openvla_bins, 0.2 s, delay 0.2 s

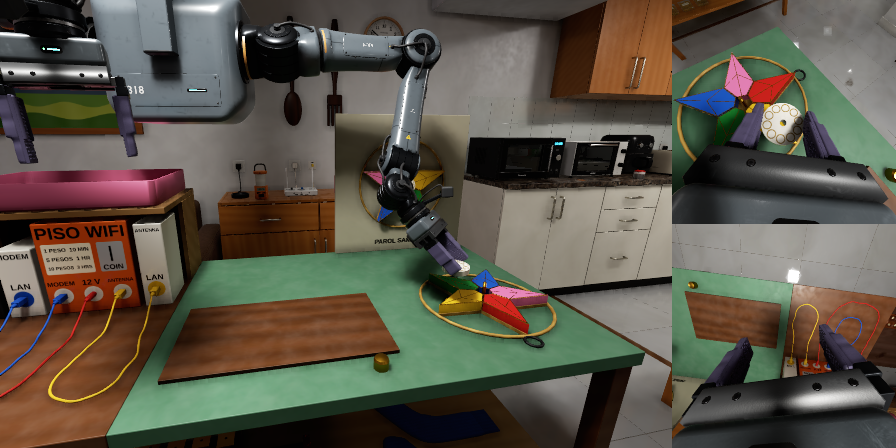R -317 -92 398, 6 97 25, -88 17 -45, 94. L 268 84 707, 63 76 -16, -55 29 -79, 55. Base. Camera 396, 0 -96 -27

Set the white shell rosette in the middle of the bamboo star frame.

128 128 128 128 128 128 255 153 135 144 122 118 125 129 128 128 128
